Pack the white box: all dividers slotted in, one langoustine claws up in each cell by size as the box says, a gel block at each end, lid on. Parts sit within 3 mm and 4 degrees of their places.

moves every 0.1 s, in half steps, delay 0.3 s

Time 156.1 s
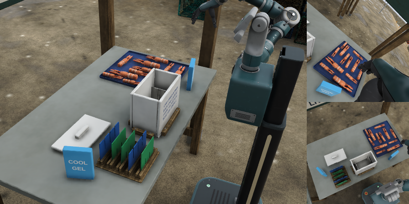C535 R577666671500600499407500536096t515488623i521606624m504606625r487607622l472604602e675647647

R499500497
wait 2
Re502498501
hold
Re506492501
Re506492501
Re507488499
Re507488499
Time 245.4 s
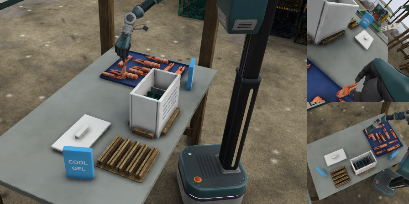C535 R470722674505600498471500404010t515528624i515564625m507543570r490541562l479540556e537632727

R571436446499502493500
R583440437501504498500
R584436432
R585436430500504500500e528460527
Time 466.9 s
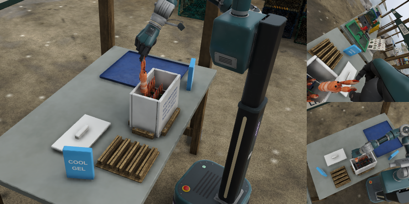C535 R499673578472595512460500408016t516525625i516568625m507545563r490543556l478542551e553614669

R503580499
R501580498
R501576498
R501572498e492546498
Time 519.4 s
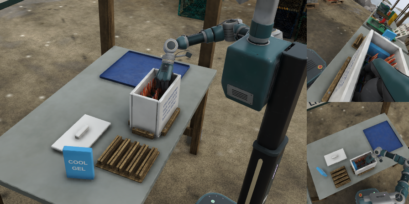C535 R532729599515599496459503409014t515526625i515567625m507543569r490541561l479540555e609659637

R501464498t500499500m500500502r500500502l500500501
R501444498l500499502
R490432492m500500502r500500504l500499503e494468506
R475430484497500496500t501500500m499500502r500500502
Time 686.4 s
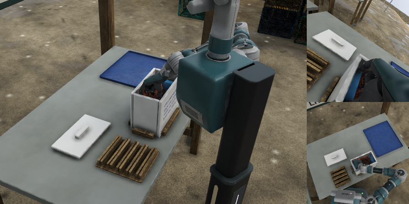C535 R509715565496599487407501537045t518504625i521588625m506541564r490538559l479538555e606649601

R491466500501494498500t496504500i500501500e495476502
R492484498t495502500i500501500
Rt497502500
hold
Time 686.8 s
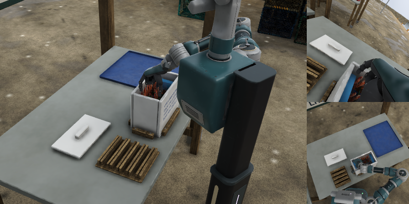C535 R508705566494599487408499538048t518501624i521589625m506541564r490538559l479538555e606643602

Rt500502500
hold
R497506498500502500500
R496514500501506503500
R494532503501510503500
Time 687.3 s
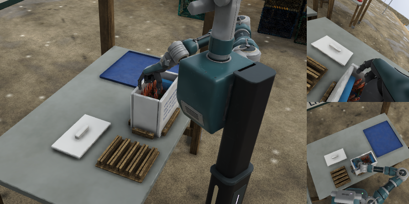C535 R507704566494599487407499537046t515504624i521589625m506541564r490538559l479538555e605642602

R493550505503514504500
R494554503503512504500
R497544501501506503500
R499530497
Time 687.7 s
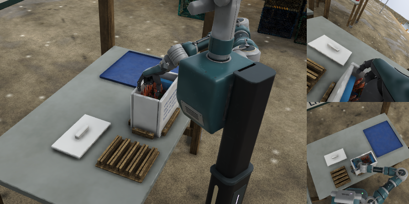C535 R506712567491599489410497544046t515504624i521589625m506541564r490538559l479538555e604647602

R499524497
R499518497
R499512497
R505512496t500502501
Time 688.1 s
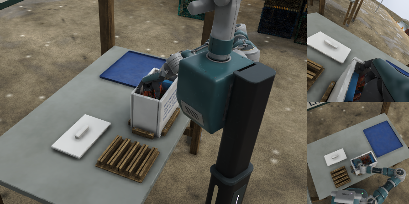C535 R506717567491599489411497545046t515504624i521589625m506541564r490538559l479538555e604652601

R508512493t499503501
R514512492t499503501
R515512490
R512514491t499498500
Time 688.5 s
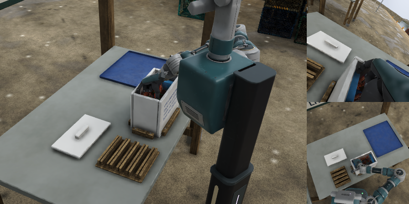C535 R506718567491599488411497545045t515505624i521589625m506541564r490538559l479538555e604652601

R508514493t500492500
Rt500487499
Rt502486499
Rt503489499
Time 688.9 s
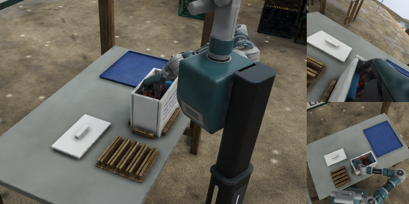C535 R507717566491599488410497544040t514510625i521589625m506541564r490538559l479538555e605652601

R505514496500500500500t503491499
R504514493500496500500t503494499
R502512492500490500500t503498500e504498497
R501512489500488500500t503503500i500497501e503494499
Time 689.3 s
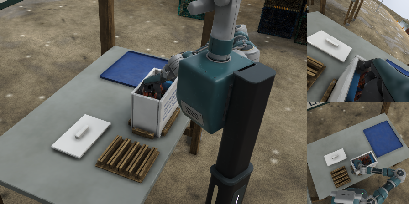C535 R508718566492599488410498544051t517500624i521591625m506541564r490538559l479538555e605652601

R500510491500488500500t503506500i500496501
R500510491500488500500t500508500i500498501
R499510493502490501500t497508500i500501500
Rt493507500i500502499
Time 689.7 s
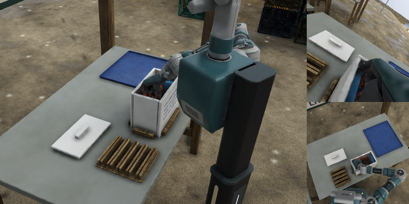C535 R508718565494599487407499537047t520502624i521588626m506541564r490538559l479538555e604650601

Rt491508500i501502498
Rt491510500i501501499
Rt491511501
Rt492512501i500501501
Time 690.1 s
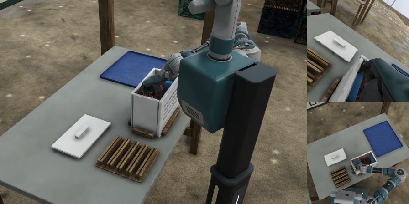C535 R508718564495599487406500534047t517503624i521589625m506541564r490538559l479538555e604650602

R497512501501498503500t495512501i501500501
R492514502501498498500t498509501i500499502
R491514504499498497500t502505501i501499501
R491512504t504501500
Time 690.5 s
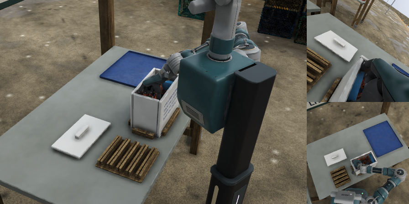C535 R507718564496599486406500534043t513507625i521590625m506541564r490538559l479538555e603649602

R495508502t504496499i501503499
R498500499t504496499i500507498
R499486497t504498499i498508497
R502470497502502501500t501498499i498509497
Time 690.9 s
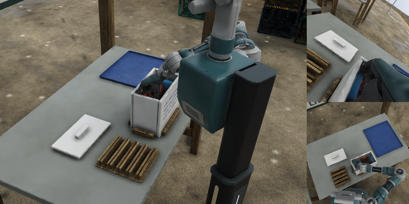C535 R506718565497599486406501533041t515507625i522585626m506541564r490538559l479538555e602649602

R502452497503504504500t498497500i499502500
R504442500503508504500t497498500i500497501e515468502
R504446500t498500501i501495502
R505460498t499501500
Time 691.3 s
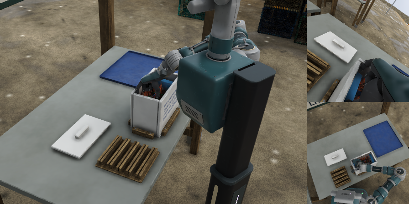C535 R506713565496599487406500534049t517504624i520595623m506541564r490538559l479538555e603647602

R506478494
R503490495i500499500
hold
hold
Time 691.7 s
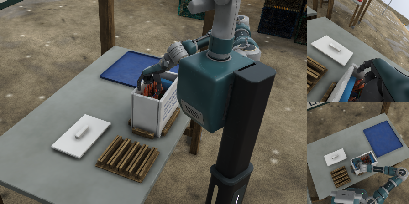C535 R507705566494599487407499537046t515504624i521590625m506541564r490538559l479538555e605642602

hold
R500510500500506500500
R501522503501512503500
R502540505502518505500
R502554505502518505500
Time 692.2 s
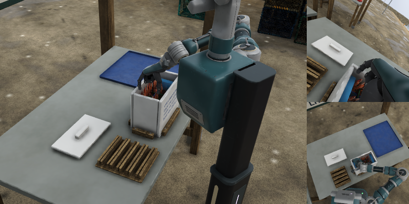C535 R507705566494599487408499539046t515504624i521589625m506541564r490538559l479538555e605642602

R501552503501514503500
R498540499
R498526499
R499520497
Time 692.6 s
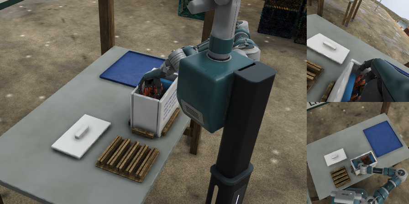C535 R507714567490599489412497548046t515504624i521589625m506541564r490538559l479538555e605650601

R499512497
R500510496e499496502
R502510497t500501501e502496501
R506510494t500502501e510506499
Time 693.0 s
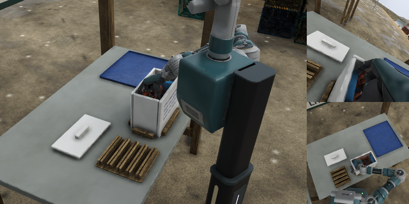C535 R507718567490599489413497549046t515504624i521589625m506541564r490538559l479538555e604652601

R508510493e511510497
R510510494t500501501
R507510495t500498500
Rt500495500
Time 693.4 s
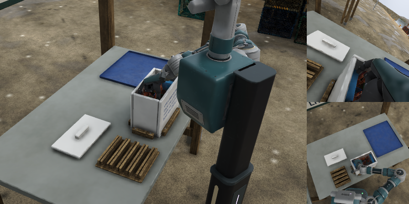C535 R508718567490599488413497548044t515506625i521589625m506541564r490538559l479538555e604651601

Rt500491499
Rt501493499
Rt502495499
Rt504499499
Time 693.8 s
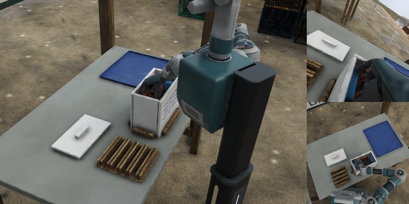C535 R508717567491599489413497548044t515505625i521589625m506541564r490538559l479538555e605651601

R503510495502498501500
R501510494502494501500t504500500
R499508493502492501500t504500500
R499508493499490502500
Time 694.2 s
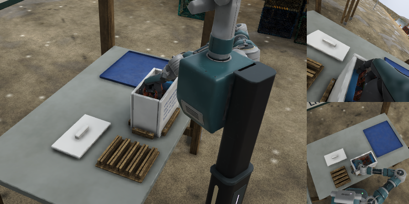C535 R508718567491599489412497548046t517504623i521589625m506541564r490538559l479538555e605651601

R500508491499490502500t503499501
R501508494502492501500t502500501
Rt501499502
Rt499497501
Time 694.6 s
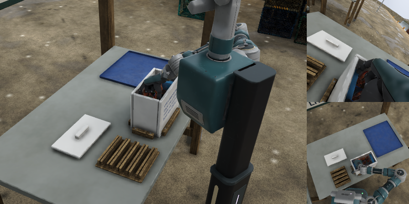C535 R508718566492599488409498541044t520506624i521589625m506541564r490538559l479538555e605650601

Rt497494501
Rt495491500
Rt494489498
Rt495494498
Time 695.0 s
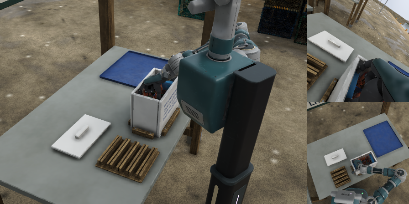C535 R508717566492599488409498540043t519507625i521589625m506541564r490538559l479538555e605650601

R502510497t497501499
R499510497500500500500t501506500
R498510499498500499500t503505500
R495508502499500497500t504503500
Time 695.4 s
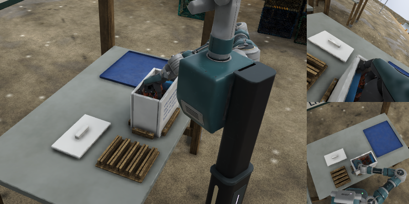C535 R508718566492599488409498540050t514500624i521590625m506541564r490538559l479538555e605650601

R493506501t504503500
R492500498500500500500
R497492498
R499476497t498503500
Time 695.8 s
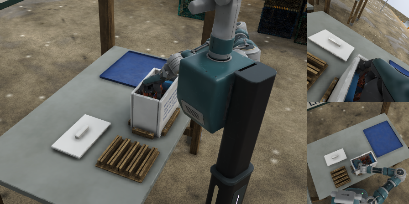C535 R507718566495599487408501540047t518502624i521589625m506541564r490538559l479538555e603649602

R501460498t490502499
R502448497502502501500t488502499
R502444497t490502499e508464502
R501452494502496501500e506462501
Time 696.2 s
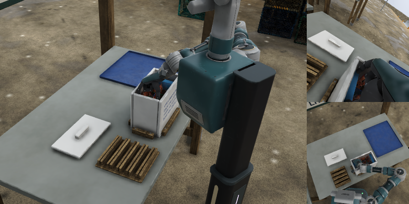C535 R507714566494599487409500541044t515506623i521589625m506541564r490538559l479538555e603647602

R500466491500490500500e509474500
R500484491500490500500e507486499
Re507498499
R499498497
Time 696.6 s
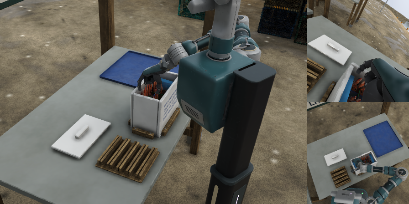C535 R507705566494599487408500538042t506508622i521589625m506541564r490538559l479538555e604641602

hold
hold
Rt499500500i500501500m500500501
Rt501496502i501503501m499498513
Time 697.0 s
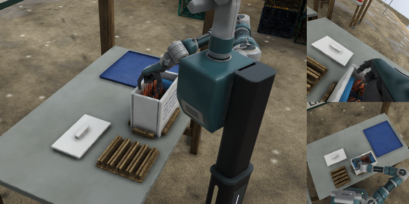C535 R507704566494599487407500536042t505508622i521589625m506541564r490538559l479538555e605641602

Rt505491502i502511500m499510540r500501501l500500501
Rt505485501i502511500m500541556r500502505l500500502
Rt506489500i502511499m501564544r500501504
Rt506491499m501553519l500501503
Rt505494499i501503499m501527502r500500502l500501503
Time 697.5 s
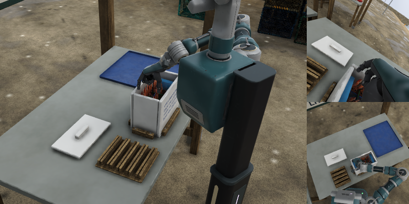C535 R507704566494599487407499537062t509498625i523600626m505551606r490538561l479538556e605641602

Rm501510499
Ri500502499r500501501
R493500496t500506501i500495501m500494500r500501502
R479500493501500498500t500511501i500489500m500488500
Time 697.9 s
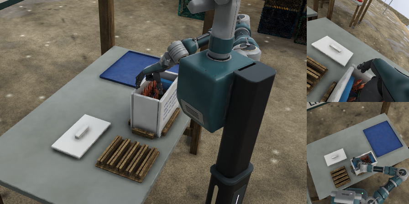C535 R507704566494599487407500537096t515488623i524604625m506605625r490539565l478539559e605641602

R455500486t500513501m500488500r500501501
R424500480504502497500t500512500i500495498m500488500
R400504474t499512500i500493499m500488500e384506499
R383510471505502498500t499513500i500488500m500488500e368504490
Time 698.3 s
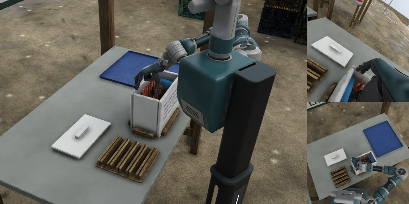C535 R501704564495599487407500537077t516501624i524592626m506593625r490540566l478539559e599641603

R381518470505502498500t500512500i500487500m500488500e369512480
R384528470505504498500t500510500i500488500m500495500e375522469
R388536472505504498500t500502500i500495500m500495500e384524462
R391546474507502499500t500502500i500496500m500496500e392528456
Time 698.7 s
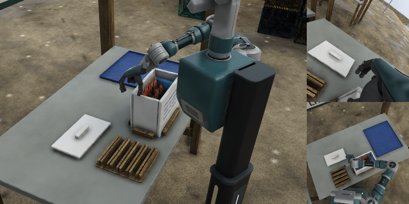C535 R478707559497600491407501538048t515516624i524579625m506578625r490540566l478539559e574642601

R396558474507502499500i500499500m500498500e400538449
R402562475505502498500t501513498i499494499m500495498r500500498l501500499e409544442
R408572476505502498500t500501500i500500501m500499500r499500500l501500500e416548437
R410576480505504498500t501508499i500496500m500495499r500500499l500500499e424556430
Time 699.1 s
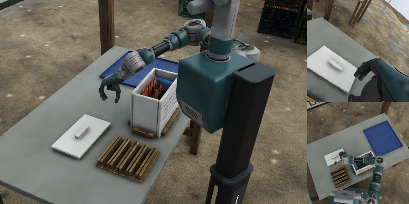C535 R459715555498600494408501539041t515518624i524574625m506574625r490540566l478539559e551648592

R415576480t500496501i501501501m500502501r500500501l500500501e435574424
R420574483504502500500i500501500e450592417
R437564485504502500500e466588421
R457546490504502500500e478566437
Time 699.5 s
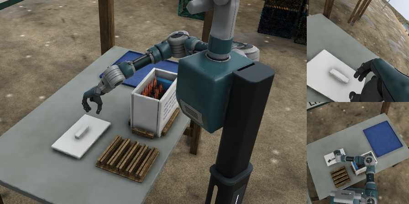C535 R440730551500600497409501541031t516525624i524571625m506571625r490540565l479539559e536659579

R477526496e489540462
R493512501
hold
hold
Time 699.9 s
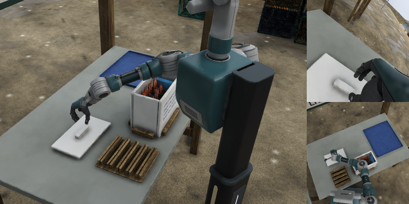C535 R430739548501600499409501542037t515521625i523573626m506573625r490540566l479539560e530672566

hold
hold
hold
hold
R503498502
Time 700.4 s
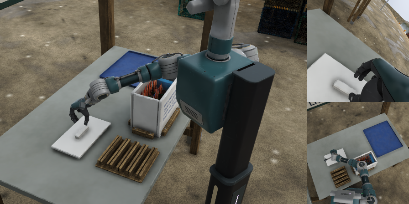C535 R430740548500600500409500542037t515521625i523573626m506574625r490540566l479539560e530673566

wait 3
R500508496
R500520496e502522485
R501540498e505536475
R503552499
